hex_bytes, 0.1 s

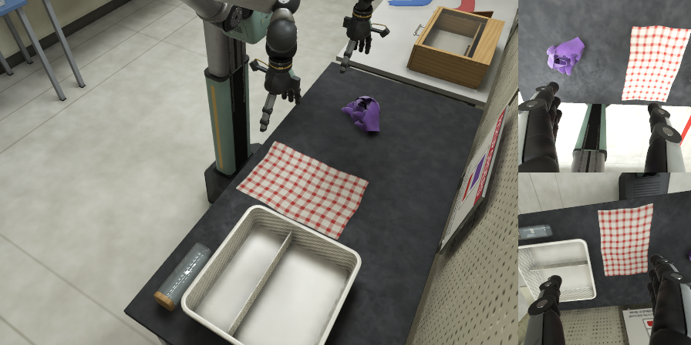R 53 709 834, 0 100 0, 55 0 83, 126, tips 0 -75 145, 23 74 147, 0 74 147, -23 74 147. L 320 738 1147, 0 100 0, -55 0 -83, 126, tips 0 76 145, 23 -74 147, 0 -74 147, -23 -74 147. Base. Camera 1147, 0 76 65, 100 0 0

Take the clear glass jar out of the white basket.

80080080080080080000080080080080080080080080080080080080080080080080080080000080080080080080080080080080080080080083769E80D
